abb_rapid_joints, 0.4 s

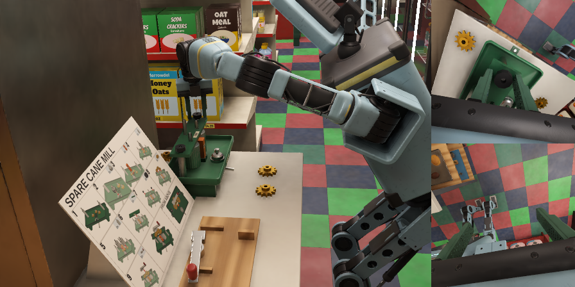R joints 42 130 26 121 -35 97 -140, 293 -318 299, 0 0 -100, 0 -100 0, 110. L joints 145 11 -109 63 -61 89 155, 599 73 155, -1 -2 -100, -96 -29 1, 37. Torso joints 366. Base. Camera 247 1469 741, 19 -88 -44, -98 -18 -7
T_ROB_R: MoveAbsJ [42.4,130.4,26.1,120.5,-35.3,97.3,-140.4], vmax, fine, tool0;
T_ROB_R: g_MoveTo 110.0;
T_ROB_L: MoveAbsJ [145.4,10.8,-109.2,63.2,-60.7,89.3,155.1], vmax, fine, tool0;
T_ROB_L: g_MoveTo 36.7;
Set_torso [366.4];
Set_base [0.0,0.0,0.0];

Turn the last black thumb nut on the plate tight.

T_ROB_L: g_MoveTo 22.7;
Set_base [0.0,-0.1,0.0];
